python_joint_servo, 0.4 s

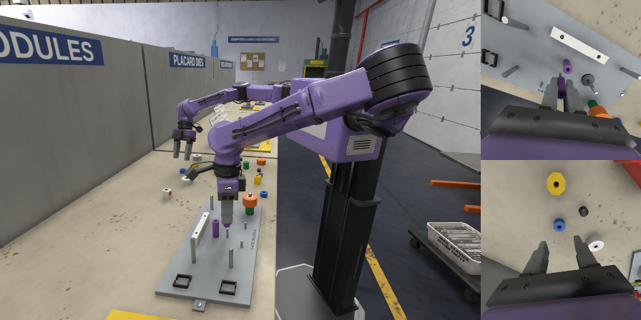R joints 91 64 79 96 -65 -74 5, 563 -301 938, 21 21 -96, -72 69 0, 50. L joints 119 43 46 107 85 74 20, 487 209 941, 1 -1 -100, -19 -98 0, 17. Torso joints 785. Base. Camera 624 744 1307, -29 -89 -35, -95 30 2
right.servo_j([1.592, 1.111, 1.371, 1.667, -1.138, -1.298, 0.089])
right.gripper.move(0.050)
left.servo_j([2.084, 0.758, 0.806, 1.868, 1.475, 1.293, 0.352])
left.gripper.move(0.017)
torso.move(0.785)
base.move(0.000, 0.000, 0.000)

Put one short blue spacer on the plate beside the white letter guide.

right.servo_j([1.542, 1.092, 1.341, 1.644, -1.192, -1.208, 0.054])
left.servo_j([2.064, 0.755, 0.800, 1.862, 1.471, 1.281, 0.356])
left.gripper.move(0.000)
